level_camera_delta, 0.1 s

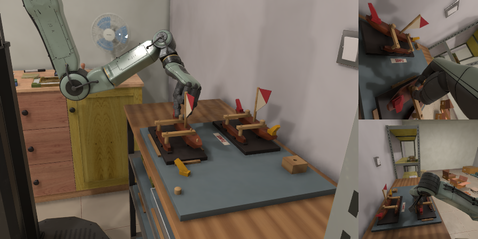R 22 350 960, -16 94 -31, 76 -9 -65, 3, tips 18 39 149, 21 69 150, 8 53 80, -13 50 71. Camera 1293, 1 36 93, 100 -3 0

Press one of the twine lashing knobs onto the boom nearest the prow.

R500502500500500500497t501507498i501494498m500501498r500501499
